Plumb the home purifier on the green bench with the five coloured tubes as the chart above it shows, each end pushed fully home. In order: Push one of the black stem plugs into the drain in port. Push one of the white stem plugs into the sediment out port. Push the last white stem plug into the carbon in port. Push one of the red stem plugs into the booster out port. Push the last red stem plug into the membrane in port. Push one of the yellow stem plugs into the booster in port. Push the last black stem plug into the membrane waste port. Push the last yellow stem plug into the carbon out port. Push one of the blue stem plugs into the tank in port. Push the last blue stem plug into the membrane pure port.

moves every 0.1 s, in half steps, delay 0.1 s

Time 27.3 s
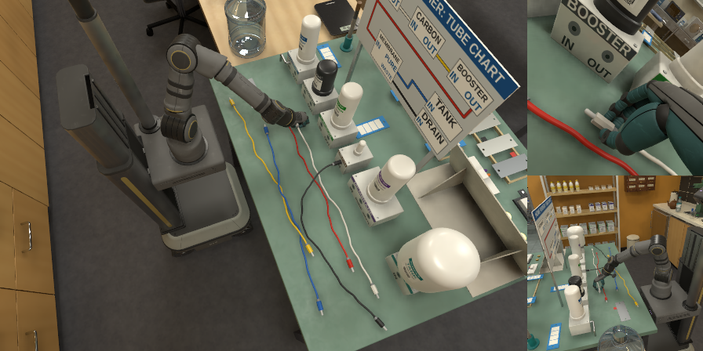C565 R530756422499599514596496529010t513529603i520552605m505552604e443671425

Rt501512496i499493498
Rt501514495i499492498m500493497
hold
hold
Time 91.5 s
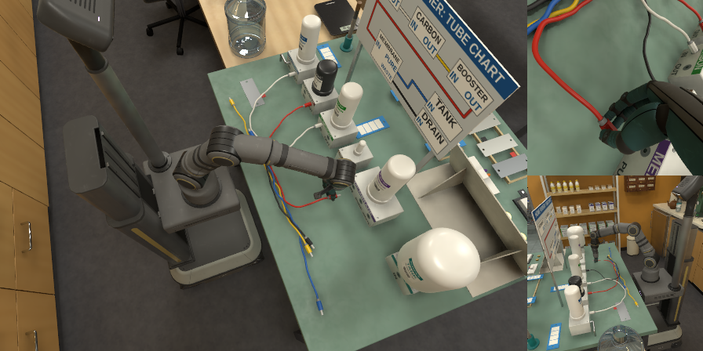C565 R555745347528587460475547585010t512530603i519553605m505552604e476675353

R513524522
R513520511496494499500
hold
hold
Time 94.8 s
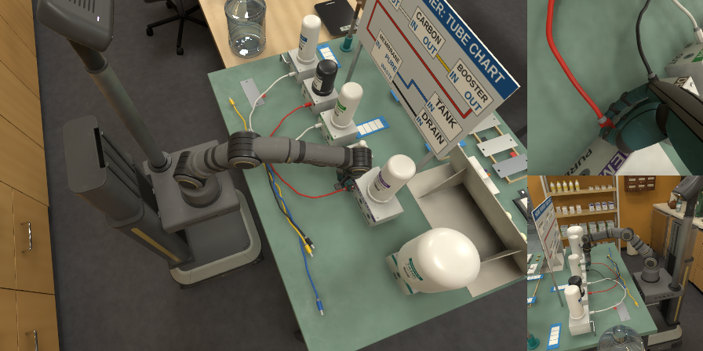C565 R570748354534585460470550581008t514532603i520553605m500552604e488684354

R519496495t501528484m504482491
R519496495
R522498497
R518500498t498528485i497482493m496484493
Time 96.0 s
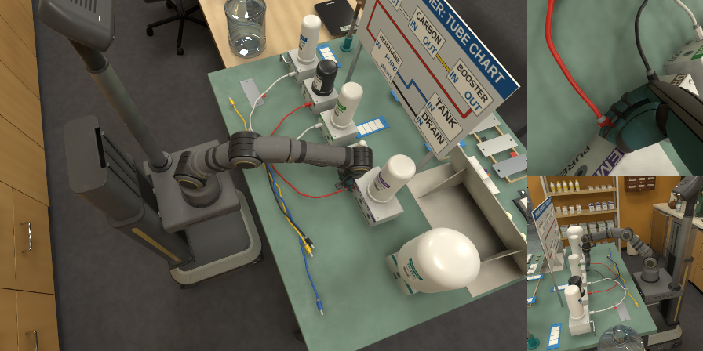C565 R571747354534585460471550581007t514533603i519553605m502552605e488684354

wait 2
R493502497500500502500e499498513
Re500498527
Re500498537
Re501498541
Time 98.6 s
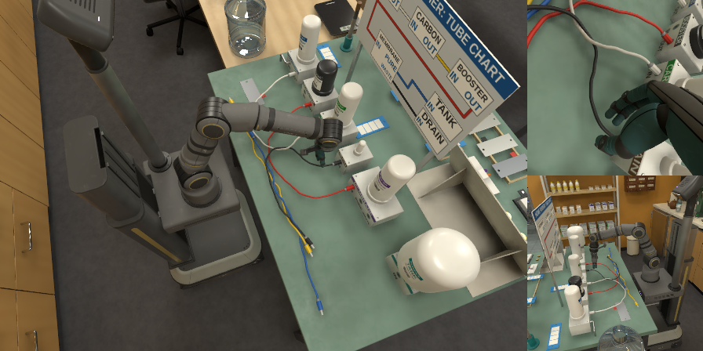C565 R543738378512592461501539592023t513521604i520557605m505558605e462668369

R395496594521554510500
R395496594520552508500
R395498594522552507500
R394498592522552505500
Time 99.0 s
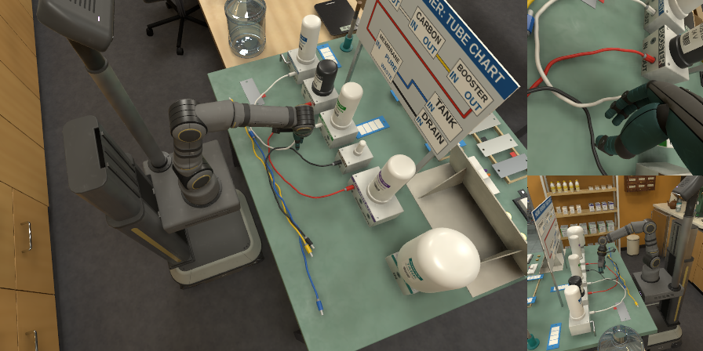C565 R524738395497596471528529592023t513521604i520557605m505558605e447665361

R394498592523552503500
R392498593523550501500
R392498593522550499500
R392498593522550499500
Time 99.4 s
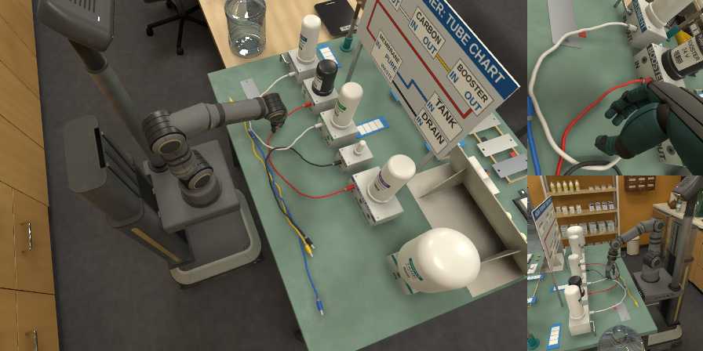C565 R506738411490598486554518582023t513521604i520557605m505558605e434666353

R392498593522552497500
R392498593522552497500
R390498593521552495500e439518504
R394502590521548493500e444518515
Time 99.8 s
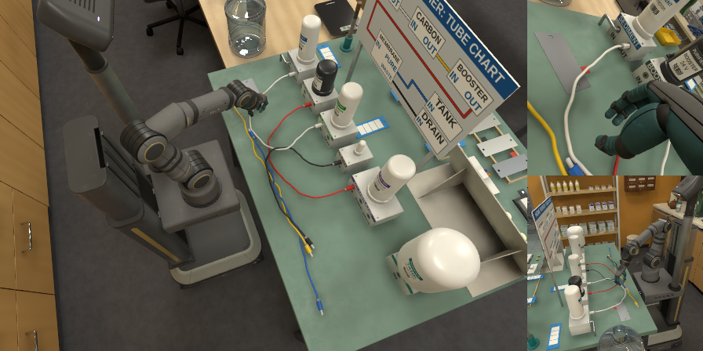C565 R487737428490600501577507564023t513521604i520557605m505558605e423669351

R402508584519544494500e459512520
R420516570515536494500e473508527
R442526550511526495500e484504528
R464530531508516498500
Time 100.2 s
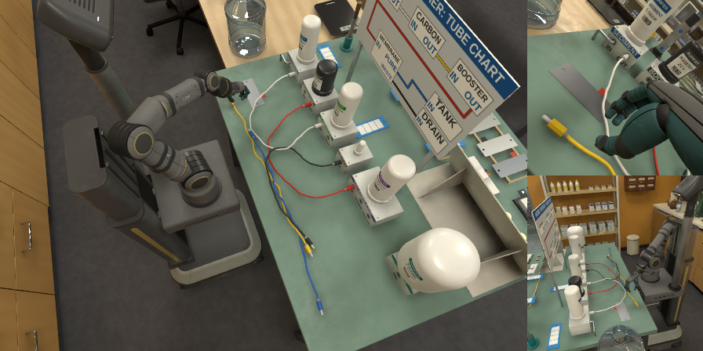C565 R471739441497599512590498543023t513521604i520557605m505558605e417671355

R483528516
R495518505
R500510500
hold
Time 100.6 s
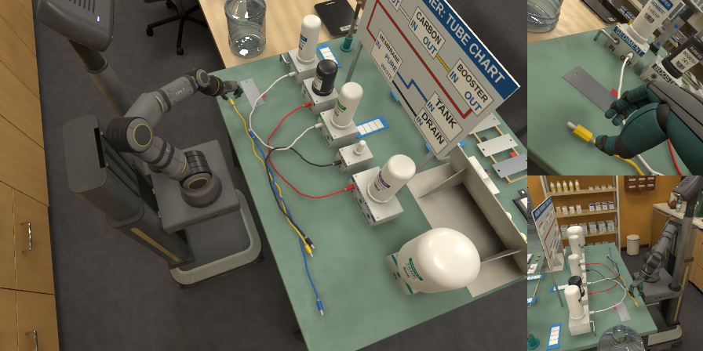C565 R468743445498599514592496539023t513521604i520557605m505558605e416671358

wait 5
R504498499
hold
hold
hold
R502506501
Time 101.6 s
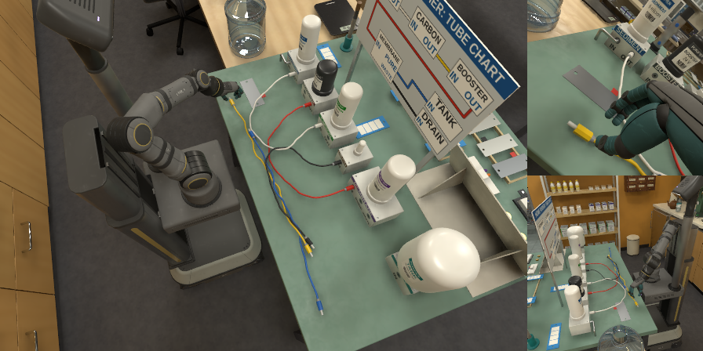C565 R468744444498599514592496539023t513521604i520557605m505558605e416671358

R501514504
R501528506500498500500
R501540506
R503550505
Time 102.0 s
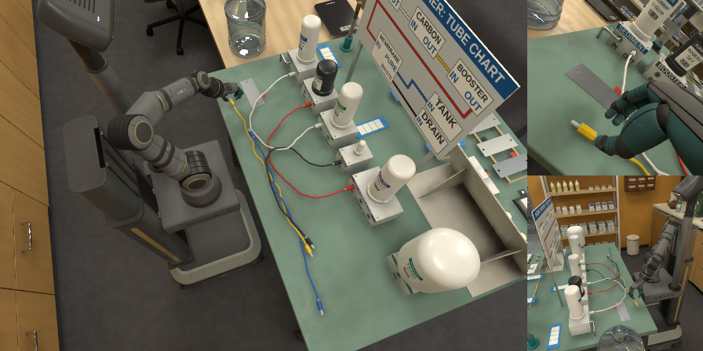C565 R468747445498599514592496539023t513521604i520557605m505558605e417671360

R502552501
R502542500
R502528500
R502516500
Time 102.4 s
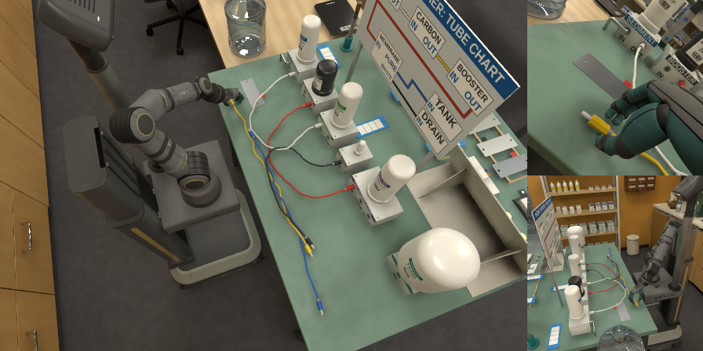C565 R468755446498599514592496540023t513521604i520557605m505558605e417671365

hold
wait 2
Rt500502500i500497500m500498500
Rt500503500i500498500
Rt501511498i500495499m500495499
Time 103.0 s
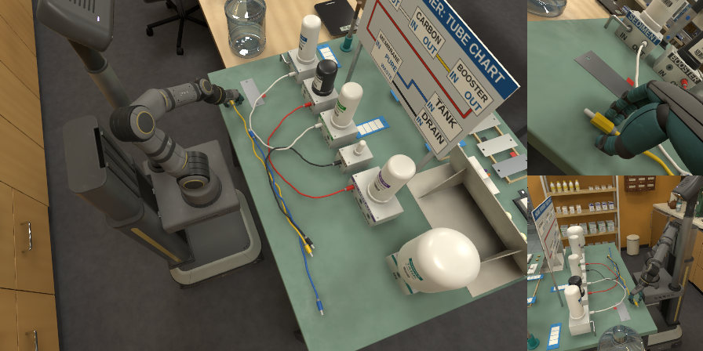C565 R468756446498599514592496540022t513522604i520556605m505557605e416671366

Rt501517495i499492497m500492497
Rt501517494i499491497m500491497
Rt501512496i499492498
Rt501506498i499495499m500497499
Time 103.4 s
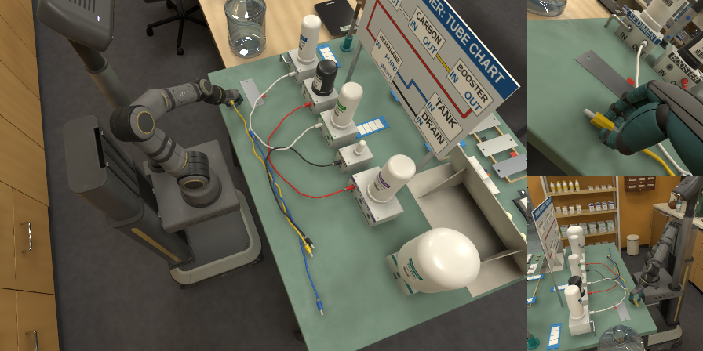C565 R468756446498599514592496540009t513531602i520553604m506552604e416671366

hold
hold
R502488500t501510497i500493498m499495499
R501474498t501511497i499492498
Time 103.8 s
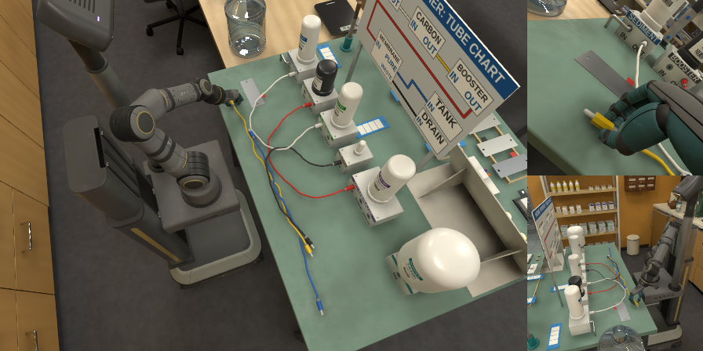C565 R468756446498599514592496540010t513530603i519552605m506552604e416671366

R504448499t501512496
R506432499500504500500i499492498m500494498
R516434500499516502500t501513496
R529448500499530502500t501514495i499491497m500493497
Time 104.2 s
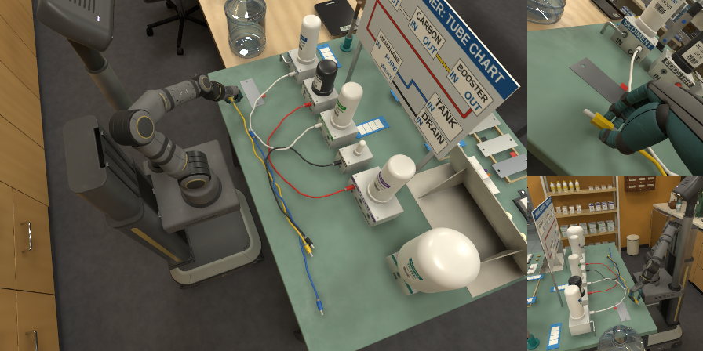C565 R469748446498599515592496539009t513530603i520552605m505551605e417670361

R545470500497548507500t502516494i499490497m500492497
R557486499498562509500t501513495i499492497m500494497
R566496499498572511500
R570498500500576510500t502516494i498490497m499492497
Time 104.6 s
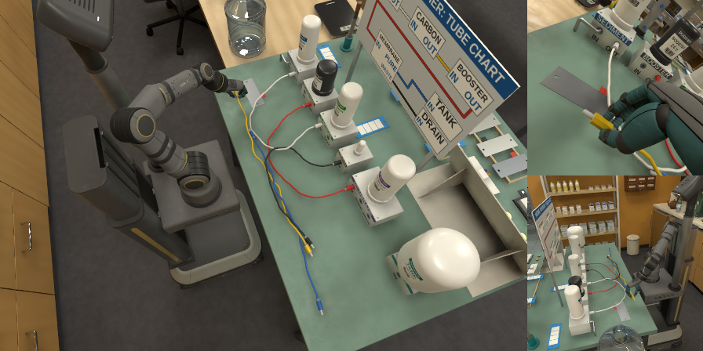C565 R476743446498599514599501511008t513530603i520551605m506551605e419670369

R572498500500578510500t502519493i498489497m499491496
R573498497502580510500t502521491i498488496m499490495
R573498497505580511500m499489495
R573500497505578511500t502521491i498487495
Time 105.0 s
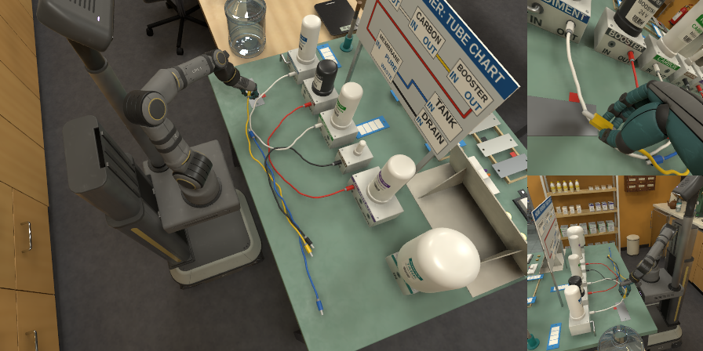C565 R487742446499599515594507466008t513530603i520551605m506551605e423672383

R573502497507578511500
R573502497506578509500
R573500497508580508500
R573500497510578506500
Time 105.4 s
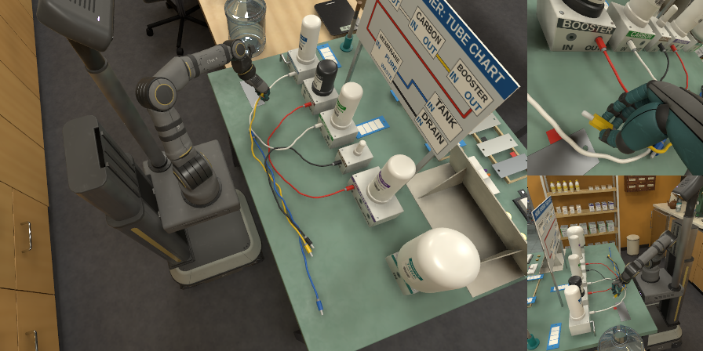C565 R499742446501598519568513428008t513530604i521550605m505550605e428679400

R569504498510572506500
R566510499509562504500
R556520501507548504500
R548526503505532503500e550530531
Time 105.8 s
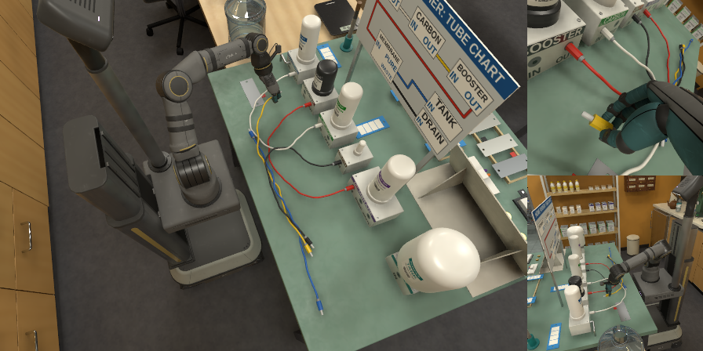C565 R511743446506597522533519407008t512530604i521550605m505551605e438687411

R531526503502518501500t503519492i497490496e535520519
R521520501t502516495i497492497m499492497
hold
Ri498491497
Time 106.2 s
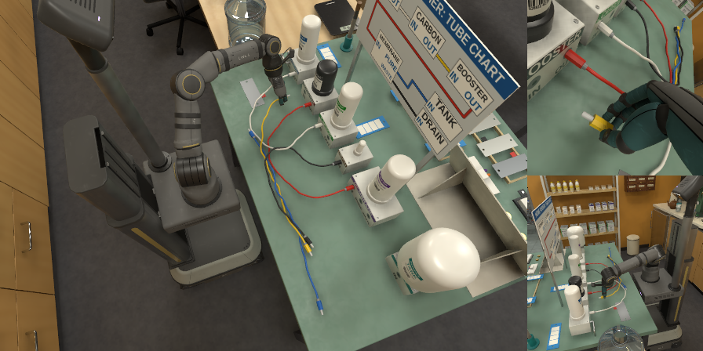C565 R516748447507597523522521405008t512530604i520550605m505551605e442690413

R502500500t503516494
hold
hold
hold
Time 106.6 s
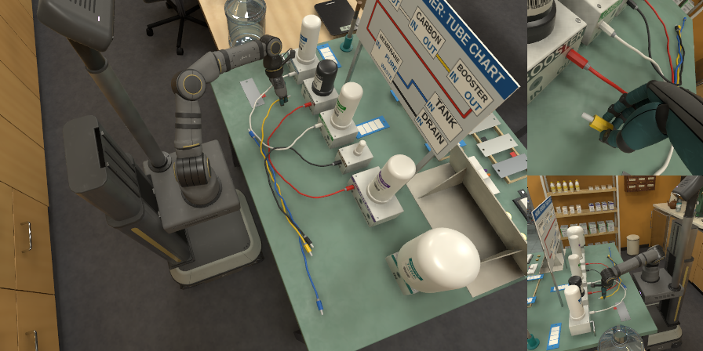C565 R517748447508597523522521405008t512530604i520550605m505551605e443690413

hold
R511498504500502502500
R525496509499504504500
R549496517499506506500
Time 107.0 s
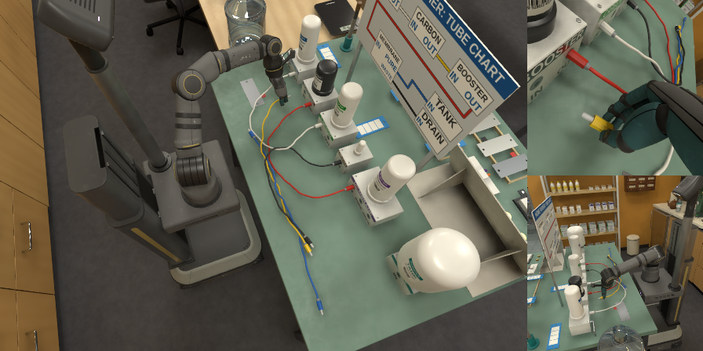C565 R517748448507597523522521405008t512530604i520550605m505551605e444691414

R565496522497508507500
R567498522
R555500518t503517494m500490496
R540498511t503516494m500491496
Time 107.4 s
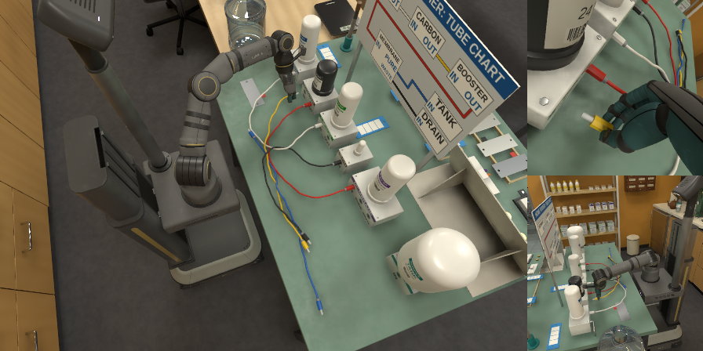C565 R527747451505598521517520403008t512530604i520550605m505551605e458699417

R528498508
R520498506
R515498505
R509498504502500500500t503518494i498490497m499490496
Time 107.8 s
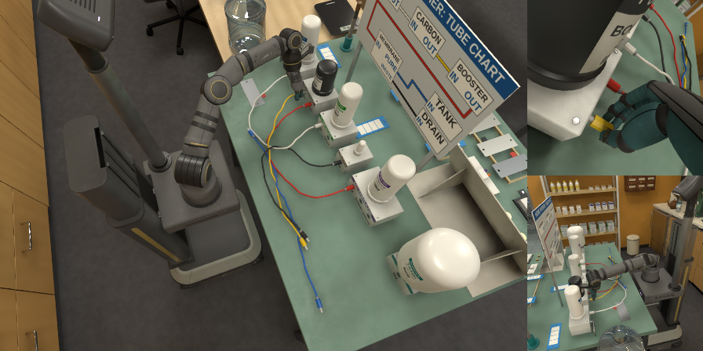C565 R531747453505598521517520403008t511530604i520550605m505551605e463702417

Rt504520492i498489496m499489495
Rt504522490i498487495m499488494
Rt504523490m500487494
Ri498486495
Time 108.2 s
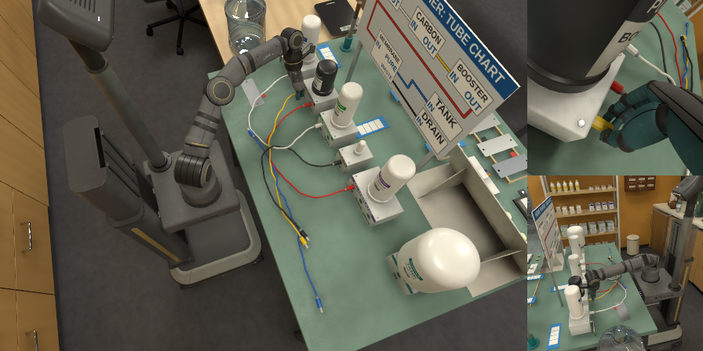C565 R532747453505598521517520404008t511530604i520551606m504551605e463703417

hold
Rt505529485i497483493m499484492
R505500503t506533481i496481491m498482490
R507500504
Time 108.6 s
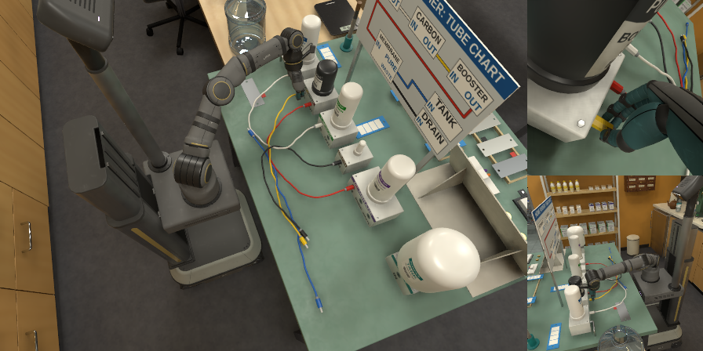C565 R532747453505598521517520404007t512531604i522550606m509551605e463703417

R510500506t505533481i494481491
R510500506i496480491m498481490
hold
hold
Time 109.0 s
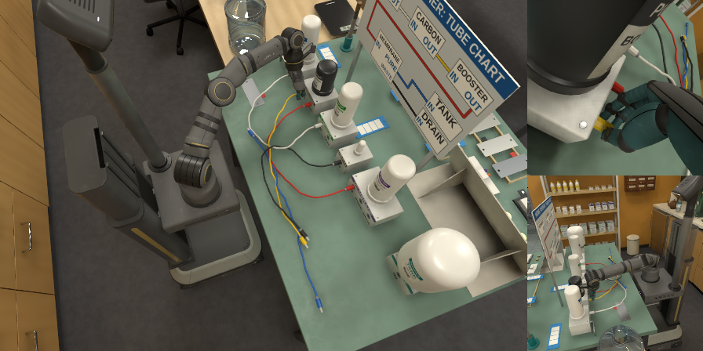C565 R533747453505598521517520403006t510532603i523549605m504551606e465704417

hold
hold
hold
R508500506
R512502509
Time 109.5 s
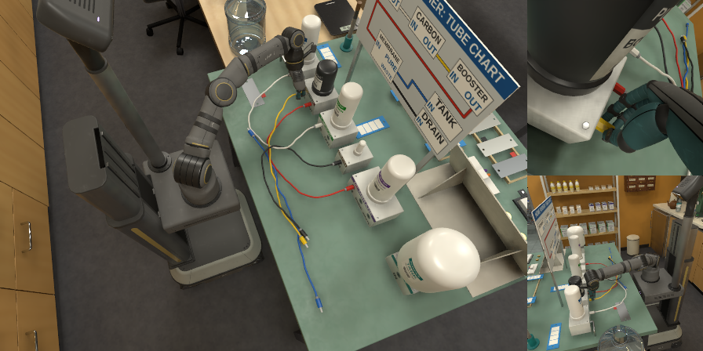C565 R533747454505598521517520404006t509532603i521550606m503551606e465704417

R515502511
R517502510
R517502512
R515502511
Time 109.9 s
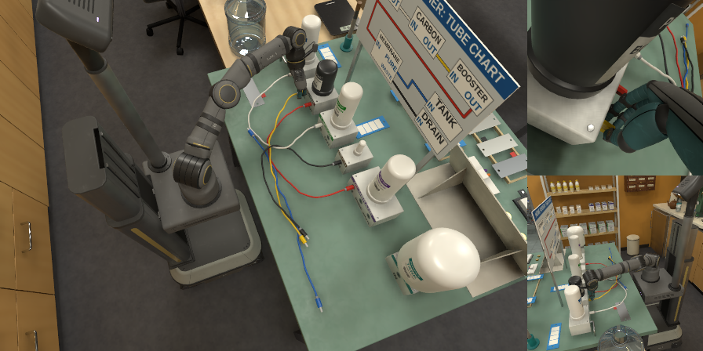C565 R534747454504598521516520403006t508533603i520551606m503552606e469706417

R510502508
R507504504
R498502499
R490502492
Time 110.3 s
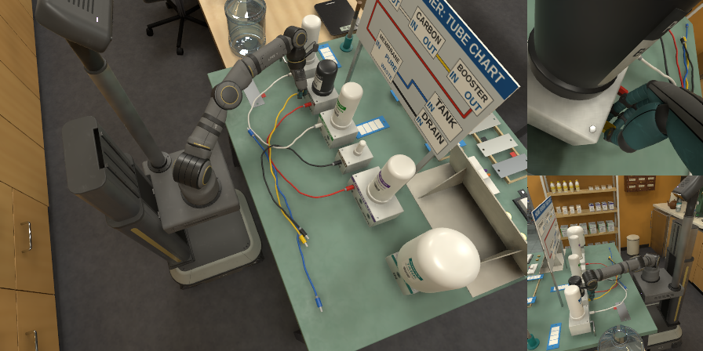C565 R534747454505598521516520403005t508533603i520551606m503552606e469706417

R488502493
R490502492
Rt507530483
Rt506526487i496483493m501483492
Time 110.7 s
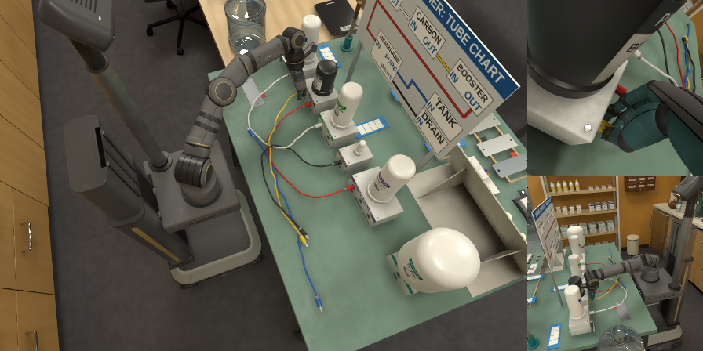C565 R534747454505597522517521404005t511532603i521550606m503551606e464703417

Rt505522490i496486494m501486493
Rt504518493i497489496m500488495
Rt502514495i497491497m498491496
Rt502511497i499492498m499492497
R498502500t502507498i499496499m500496498
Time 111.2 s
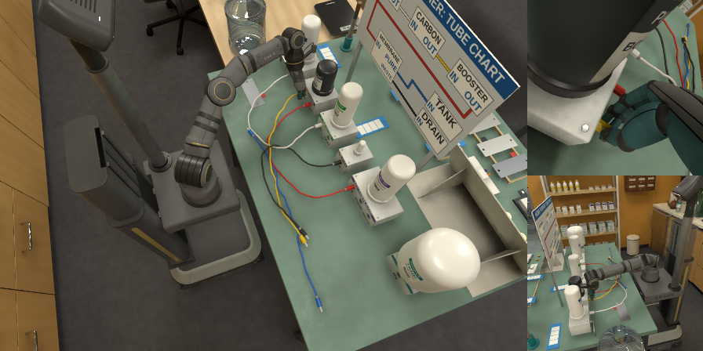C565 R533747453505597522517521404007t512530604i520549606m505550606e464703417

R500502500t501498499i500503499m500503499
Rt501492499i500508499m500507499
R500500500t501491500i500508499m500507499
R497490497i499507500
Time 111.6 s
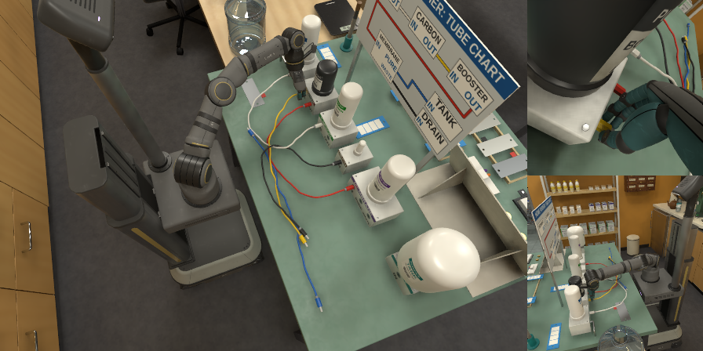C565 R533747453505597522517521404016t513526604i521554605m506554605e464703417

R496478491i499503500m500502500
R492460483500498500500t500499500i499500500
R490446474500494500500
R490446455498484500500e461446482
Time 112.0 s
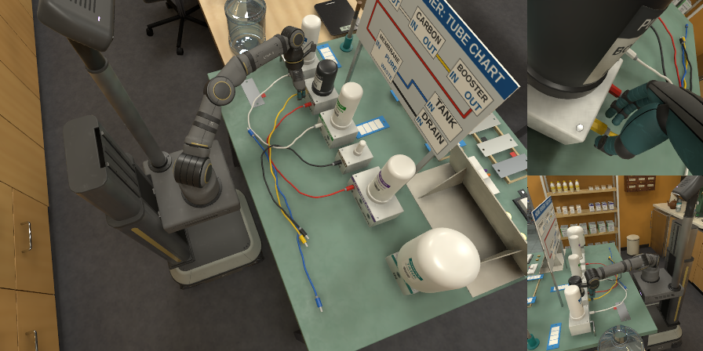C565 R532743452505597522518521404025t513521604i520558605m506558605e462700416

R493456434497472503500e447434473
R497474406493456504500e433420460
R500488383490442502500e427414443
R502498366488430503500e429410424
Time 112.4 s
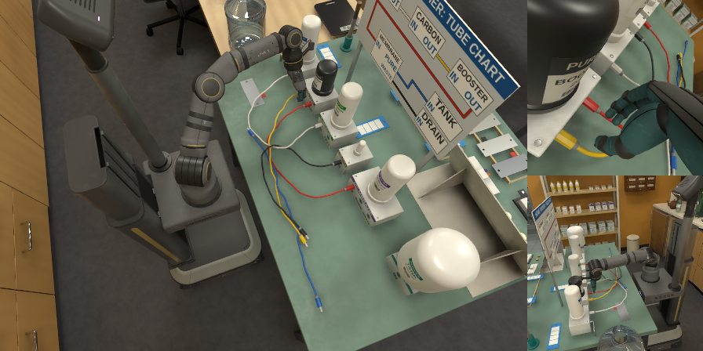C565 R531737441500598520534519408024t513521604i520557605m506558605e452687410

R502502358488424501500e441412405
R502502356486424501500e453414388
R500500356485424499500
R499502365487428499500e475436364
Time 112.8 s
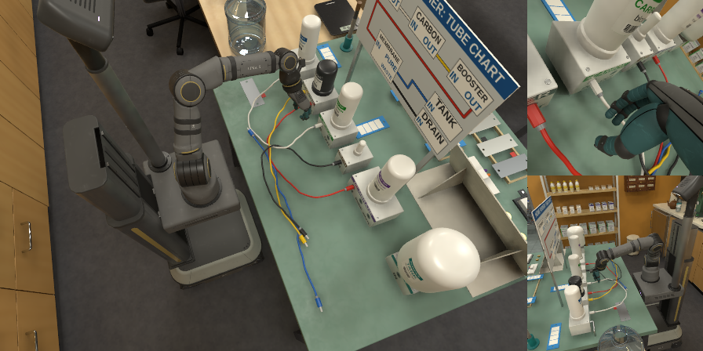C565 R531736417492599512570514430024t513521604i520557605m506558605e443673392

R500508375489432498500e471460392
R501510379489434498500e456482434
R499506373489432496500
R499498363488430494500
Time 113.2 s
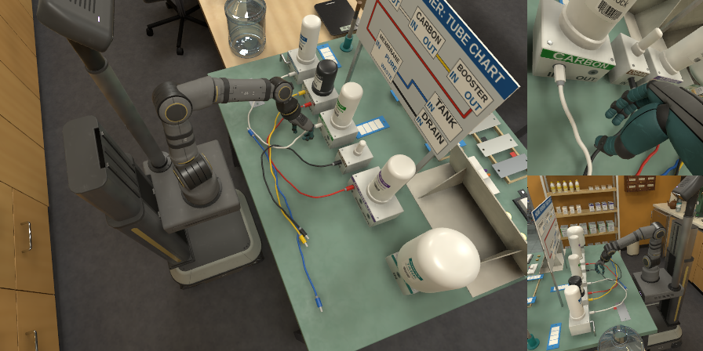C565 R531738395491600502592510463024t513521604i520557605m506558605e437667378

R500498356490426492500
R501498354490426490500
R501500352491424490500
R498500351491426490500
